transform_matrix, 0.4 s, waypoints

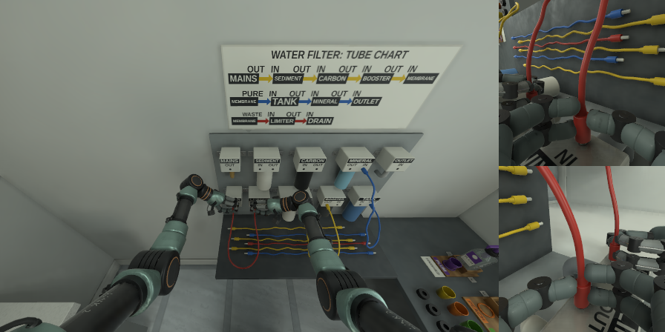R 586 -16 196, 16 85 -49, -9 51 85, 5, tips 0 -12 129, 12 9 130, -12 11 131. L 585 71 196, -2 -69 -72, 10 72 -69, 5, tips 0 12 130, 12 -10 131, -12 -11 132. Base. Head 0 41. Camera 134 0 861, 76 0 -65, 0 -100 0
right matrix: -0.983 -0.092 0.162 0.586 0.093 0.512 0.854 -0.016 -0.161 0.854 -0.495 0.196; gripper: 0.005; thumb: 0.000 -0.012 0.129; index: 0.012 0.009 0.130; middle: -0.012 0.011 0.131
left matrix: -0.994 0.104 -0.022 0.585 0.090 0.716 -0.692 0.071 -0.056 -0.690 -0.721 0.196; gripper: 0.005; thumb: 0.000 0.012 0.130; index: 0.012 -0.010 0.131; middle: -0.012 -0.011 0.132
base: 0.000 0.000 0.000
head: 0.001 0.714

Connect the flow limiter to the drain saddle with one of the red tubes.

right matrix: -0.981 -0.096 0.169 0.608 0.097 0.513 0.853 -0.016 -0.169 0.853 -0.494 0.199; gripper: 0.000; thumb: 0.000 0.010 0.112; index: 0.012 -0.008 0.119; middle: -0.012 -0.010 0.117
left matrix: -0.994 0.107 -0.015 0.607 0.087 0.716 -0.693 0.071 -0.063 -0.690 -0.721 0.198; gripper: 0.000; thumb: 0.000 -0.011 0.111; index: 0.012 0.008 0.118; middle: -0.012 0.011 0.117
base: -0.001 0.000 0.000
head: 0.001 0.716
